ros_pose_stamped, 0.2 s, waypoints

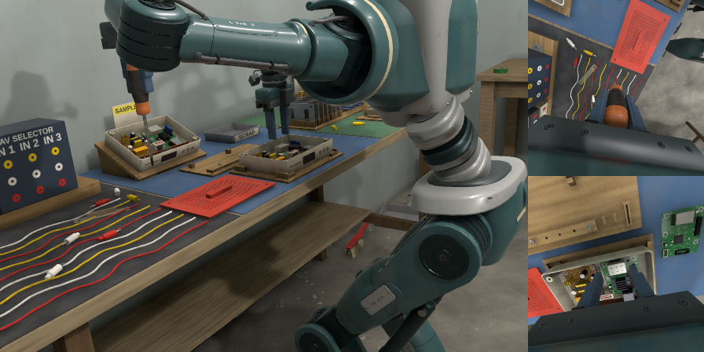R 401 -56 65, -1 0 -100, 0 -100 0, 47. L 397 365 255, -1 -1 -100, -99 -13 1, 29. Base. Camera -393 971 376, 61 -73 -31, -78 -62 -8
right_pose: {position: {x: 0.4009, y: -0.0563, z: 0.0649}, orientation: {x: 1.000, y: 0.002, z: -0.006, w: 0.002}}
right_gripper: {position: 0.0471}
left_pose: {position: {x: 0.3967, y: 0.3652, z: 0.2552}, orientation: {x: 0.752, y: -0.659, z: -0.001, w: 0.007}}
left_gripper: {position: 0.0288}
base: {forward: 0.0000, left: 0.0000, turn_left: 0.000}

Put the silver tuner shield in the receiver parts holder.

right_pose: {position: {x: 0.4012, y: -0.0578, z: 0.0441}, orientation: {x: 1.000, y: 0.002, z: -0.006, w: -0.002}}
left_pose: {position: {x: 0.3964, y: 0.3649, z: 0.2555}, orientation: {x: 0.752, y: -0.659, z: -0.001, w: 0.007}}
left_gripper: {position: 0.0000}
base: {forward: 0.0000, left: 0.0001, turn_left: 0.000}
